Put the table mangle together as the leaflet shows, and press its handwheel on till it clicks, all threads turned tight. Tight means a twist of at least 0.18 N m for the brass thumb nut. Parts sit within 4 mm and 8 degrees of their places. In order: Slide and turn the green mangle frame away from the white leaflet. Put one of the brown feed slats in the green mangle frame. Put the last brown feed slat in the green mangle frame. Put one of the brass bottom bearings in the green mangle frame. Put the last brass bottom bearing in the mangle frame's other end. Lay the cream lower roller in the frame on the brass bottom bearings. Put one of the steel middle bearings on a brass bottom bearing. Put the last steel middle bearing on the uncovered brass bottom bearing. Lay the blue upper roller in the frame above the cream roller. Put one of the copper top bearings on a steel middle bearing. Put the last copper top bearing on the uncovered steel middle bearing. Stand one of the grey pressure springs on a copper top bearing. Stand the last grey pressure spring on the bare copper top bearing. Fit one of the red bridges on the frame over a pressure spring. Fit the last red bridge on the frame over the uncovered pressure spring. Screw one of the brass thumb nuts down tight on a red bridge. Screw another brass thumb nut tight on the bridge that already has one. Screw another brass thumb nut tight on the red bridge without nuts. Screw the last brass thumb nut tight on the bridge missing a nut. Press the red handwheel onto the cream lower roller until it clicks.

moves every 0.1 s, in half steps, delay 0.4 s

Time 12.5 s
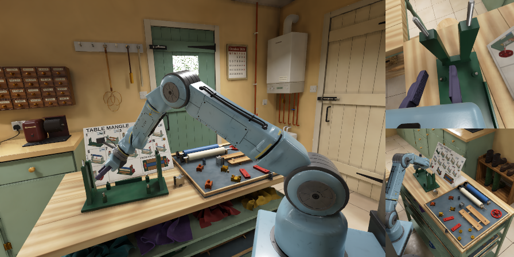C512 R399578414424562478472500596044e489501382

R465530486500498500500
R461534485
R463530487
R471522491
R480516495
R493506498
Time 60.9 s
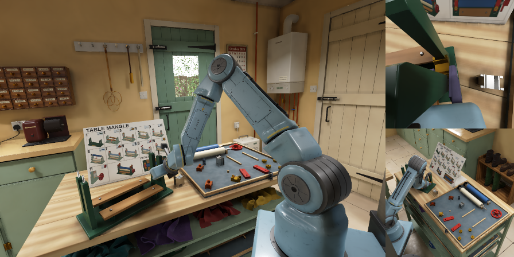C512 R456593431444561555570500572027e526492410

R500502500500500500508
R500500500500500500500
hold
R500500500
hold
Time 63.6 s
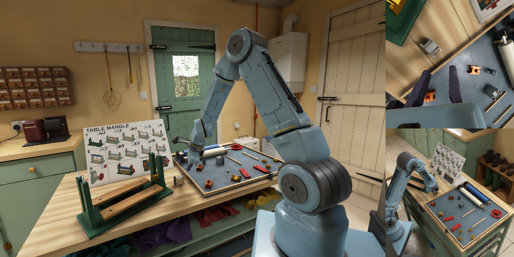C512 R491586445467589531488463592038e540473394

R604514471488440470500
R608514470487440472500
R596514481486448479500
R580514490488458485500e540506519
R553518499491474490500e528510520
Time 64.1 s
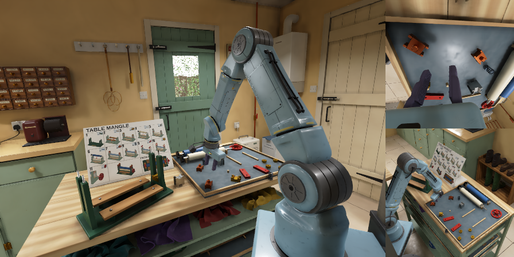C512 R518589441489599511426484565038e548472395

R530518503497488495500
R511512501
hold
hold
hold
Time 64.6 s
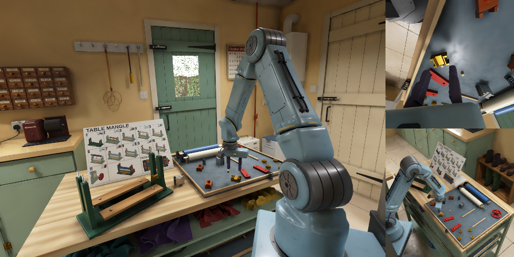C512 R537593439500600500408499538038e556474399

hold
hold
R500510500
R500522500
R500540500
R501550502
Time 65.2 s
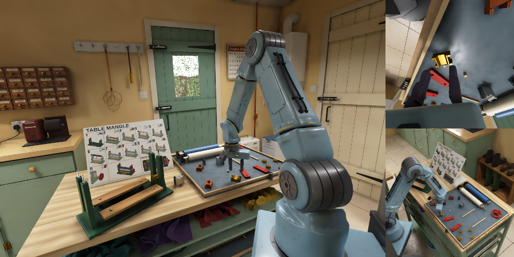C512 R537594439500600500407500538038e556474399

R501544502
R500530500
R503514497
R505504497
hold
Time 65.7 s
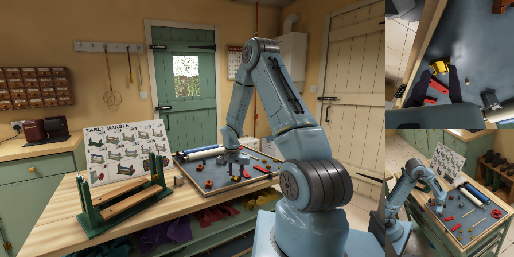C512 R537604439500600500407500538038e553480407

hold
R500500500500500500462
hold
hold
hold
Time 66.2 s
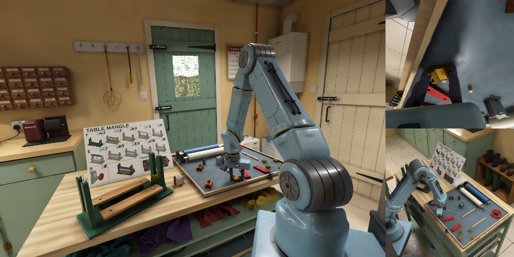C512 R538606438500600500407500538038e553481408

hold
hold
hold
hold
R500486500
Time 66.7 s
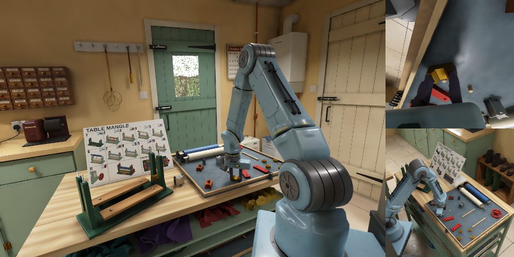C512 R538606438500600500407500538029e553481408

R500470500
R500446500
R499422502
R497402503
R495396503
R491396506
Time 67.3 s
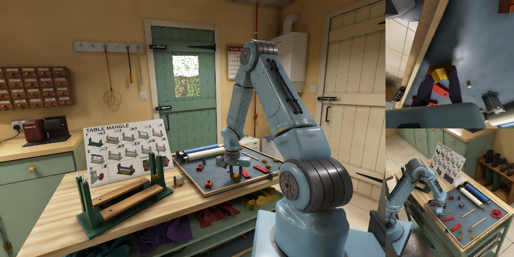C512 R538600438500600500407500538029e554477403

R488404511e515472446
R482426517
R478452520
R474488521
R473516524
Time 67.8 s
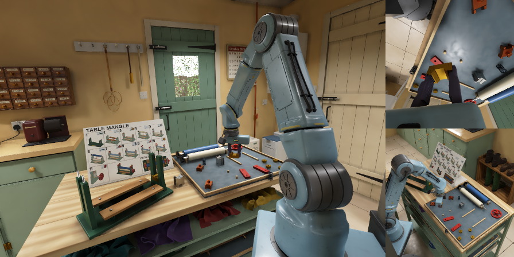C512 R536572440500600501407500538029e559465385

R472552526
R473578524
R478598518500500500500
R487602512
R493598506
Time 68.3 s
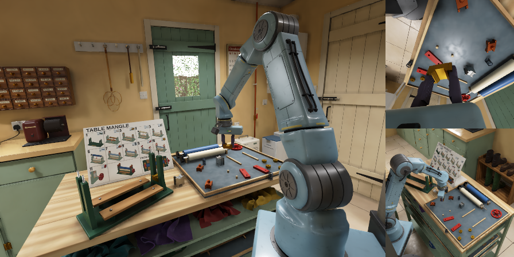C512 R529571446500600500407500538029e556468390

R497584503
R498560501
R500538500
R502516499
hold
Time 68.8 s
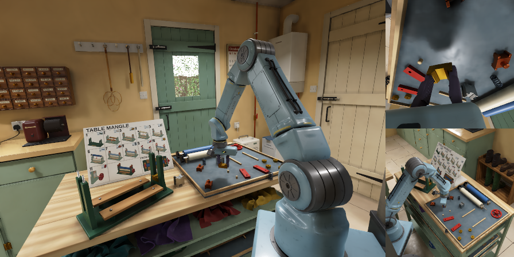C512 R526598449500600500407500538029e549481407

hold
hold
hold
hold
R500502500
R500504500
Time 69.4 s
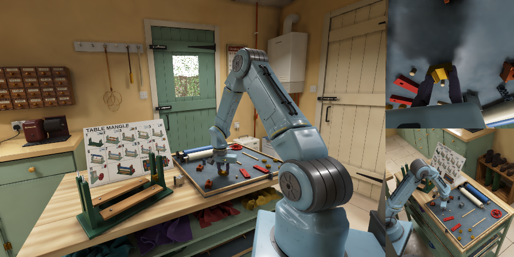C512 R526603449500600500407500538029e548484410

R500506500
R500508500
R500510500
R500510500
R499508498
R499506498
R500504500
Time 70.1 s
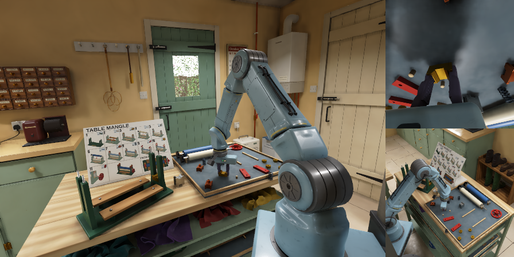C512 R526605449500600500407500538029e547485412

R500500500
hold
hold
hold
hold
hold
